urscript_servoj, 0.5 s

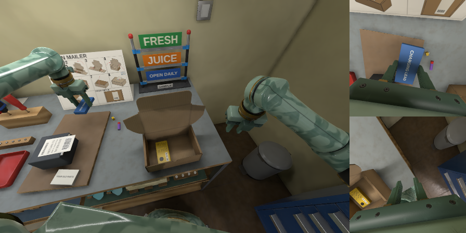R joints 61 38 -53 117 115 -140 116, 457 -183 931, 13 0 -99, 0 -100 0, 30. L joints 84 66 -78 73 119 -106 51, 513 507 924, -1 -1 -100, 18 -98 1, 50. Torso joints 305. Base. Head 8 50. Camera 156 11 1336, 64 9 -77, 14 -99 0
servoj([1.0683, 0.6693, -0.9278, 2.0416, 1.9991, -2.4367, 2.0261]) # right
rq_move(185) # right
servoj([1.4603, 1.1433, -1.3561, 1.2712, 2.0695, -1.8473, 0.8871]) # left
rq_move(140) # left
set_torso([0.305])
set_base([0.000, 0.000, 0.0000])
set_head([0.1402, 0.8736])

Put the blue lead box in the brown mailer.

servoj([1.0660, 0.6700, -0.9251, 2.0402, 1.9974, -2.4357, 2.0222]) # right
servoj([1.4609, 1.1418, -1.3567, 1.2716, 2.0686, -1.8473, 0.8887]) # left
rq_move(163) # left
set_base([-0.023, -0.035, 0.1139])
